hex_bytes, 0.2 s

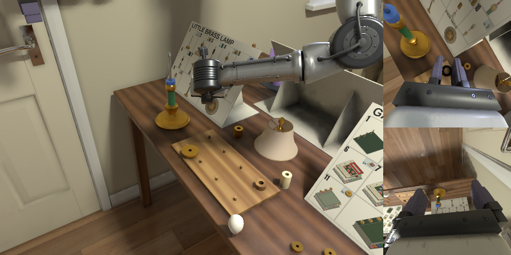R -447 208 817, 0 100 0, -53 0 85, 94. L 51 431 767, 7 67 74, 100 0 -9, 21. Base. Camera 615, 0 59 81, 100 0 0

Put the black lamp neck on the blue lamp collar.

8008008008008008000009FC6C178E8B87F0750DF2800800800
